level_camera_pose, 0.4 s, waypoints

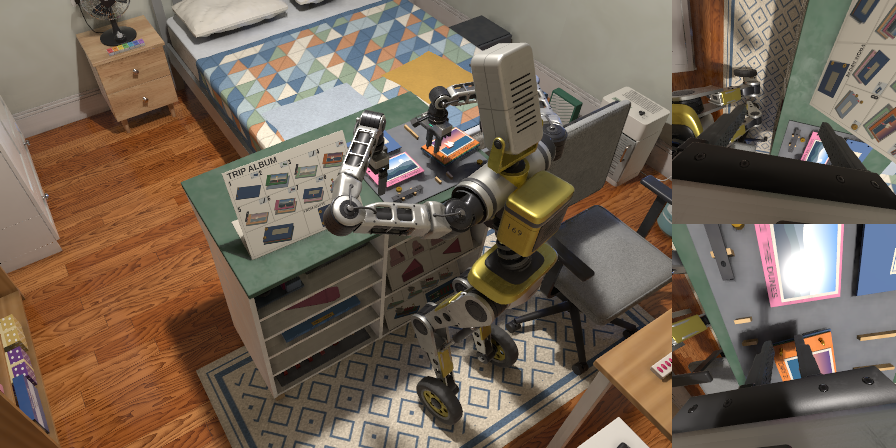R 309 1316 1533, -1 100 0, -56 -1 83, 30. L 70 1143 1189, 0 100 0, -52 0 86, 102. Base. Camera 2245, -2 75 66, 100 3 0
R577829633499600500444499583030 L517786547500600500448500586102 B500500500

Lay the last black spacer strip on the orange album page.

R556831601500600500449500586030
